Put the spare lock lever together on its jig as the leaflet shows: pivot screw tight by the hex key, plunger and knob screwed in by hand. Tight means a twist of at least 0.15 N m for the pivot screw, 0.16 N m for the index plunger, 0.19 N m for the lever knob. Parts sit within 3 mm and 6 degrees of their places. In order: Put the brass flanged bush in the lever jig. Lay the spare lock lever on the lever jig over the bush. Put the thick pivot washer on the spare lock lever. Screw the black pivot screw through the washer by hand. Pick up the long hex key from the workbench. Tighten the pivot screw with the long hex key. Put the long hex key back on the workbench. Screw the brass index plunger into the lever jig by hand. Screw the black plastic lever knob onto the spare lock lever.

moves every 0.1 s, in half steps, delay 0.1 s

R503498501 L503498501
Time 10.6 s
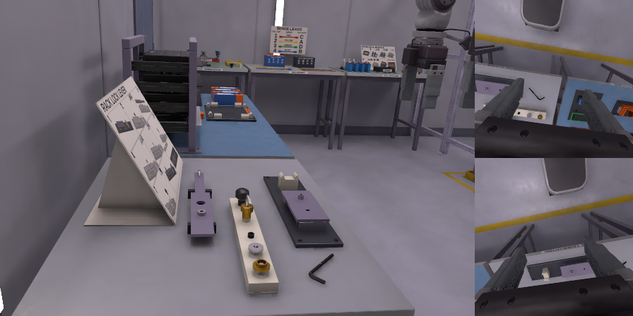C519 R605540485499600500510500400094e632419491 L598530403501600500509500400094e639416404

B503498500
B512494501
B523489501
B535484502
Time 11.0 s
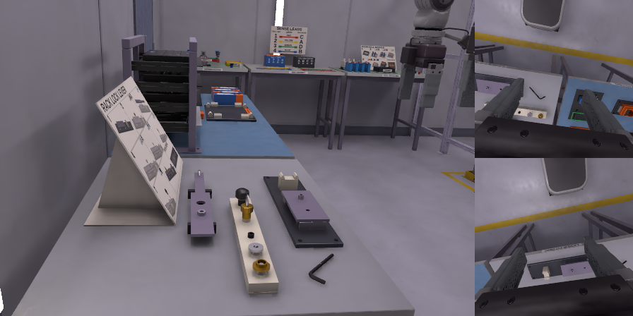C519 R603540486499600500510500401094e630419491 L596529403500600500509500400094e637416404

B544479502
R488504503 B552475503
B557473503
B559472503
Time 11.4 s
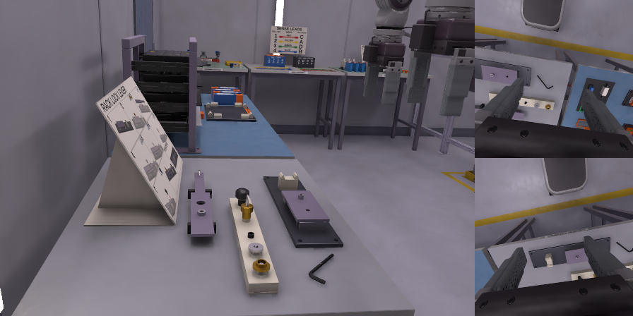C519 R581540493499600500511500401094e611419498 L575530410500600500510500401094e619416411

B558472503
B555474503
B550476502
B543480502
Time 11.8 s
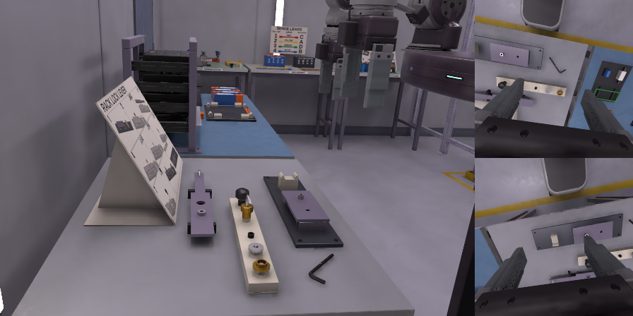C519 R555540501500600500512500401094e585419506 L550530419501600500511500401094e594416419

B533485502
B522490501
hold
hold
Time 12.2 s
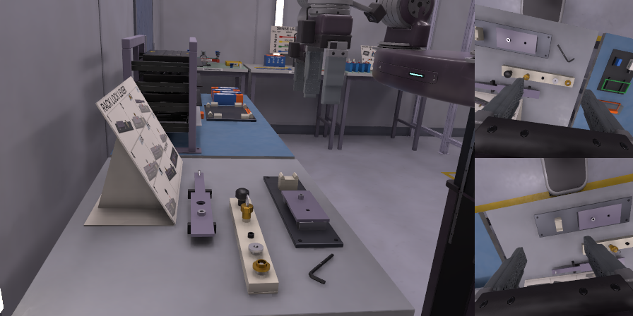C519 R542541506500600500512500401094e570418511 L537530423501600500511500401094e579416424

hold
hold
hold
hold
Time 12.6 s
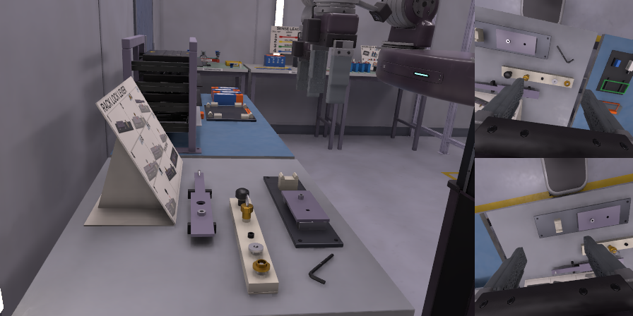C519 R544540505499600500512500401094e570419511 L539529422500600500511500401094e579416424

hold
hold
hold
R504498500
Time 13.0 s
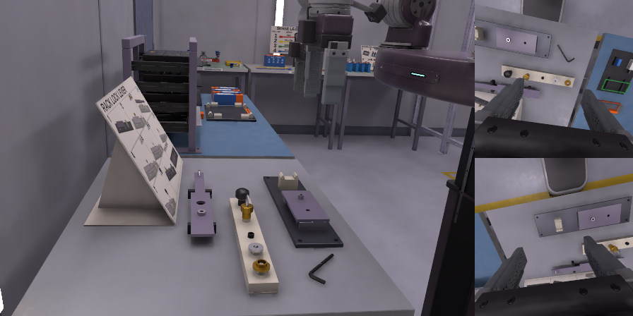C519 R542540505499600500512500401094e569419511 L537530423501600500511500401094e578416424

R502506499e497508499 L502506499e497508499
R500518500e498520501 L500518500e497520499
R500532500e500534500 L500532500e500534500
R501544502e497544499 L501544502e498544501
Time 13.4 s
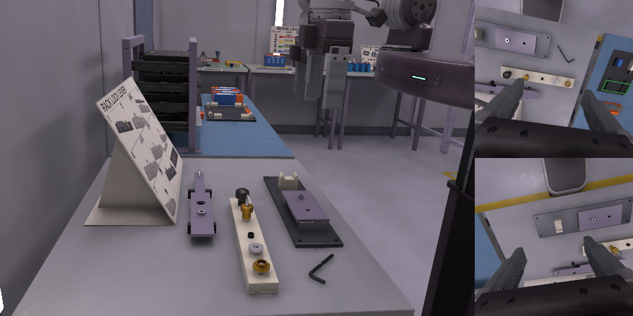C519 R543543505499600500512500401094e569421511 L538533422501600500511500401094e578418424

R503554501e492552497 L503554501e493550499
R503550501e493550499 L503552501e493548499
R503544501e497544499 L504544500e497544499
R503540501e500542500 L503538501e500542500
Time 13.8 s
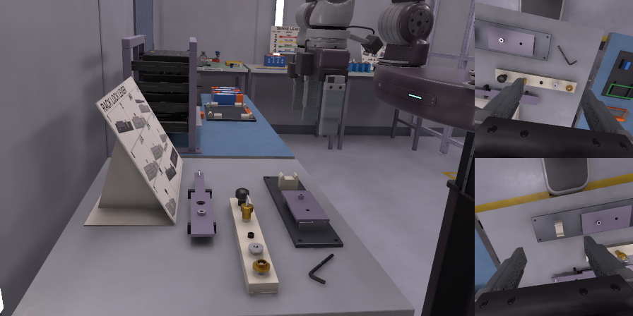C519 R542554505499600500512500401094e568431511 L537544423501600500511500401094e577428424

R504538500e502542499 L503538501e502542499
R502540499e502542499 L503540501e500544500
R502542499e500544500 L502542499e500544500
R503542501e500544500 L502542499e500544500
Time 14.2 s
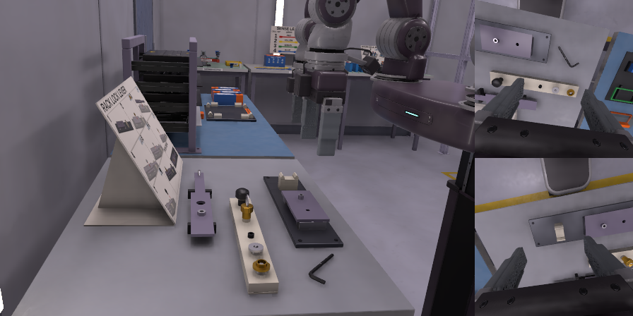C519 R542563505499600500512500401094e568440511 L538552423501600500511500401094e577437424

R503540501e503542501 L502540499e502542499
R503534501e505538502 L503534501e504540500
R503524501e511530504 L503524501e510534502
Re508516503 L503510501
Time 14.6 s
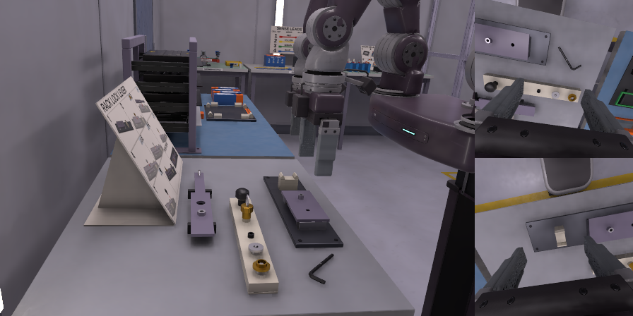C519 R543571505499600500512500401094e568449511 L538561422501600500511500401094e578446424

R502502499
hold
hold
hold
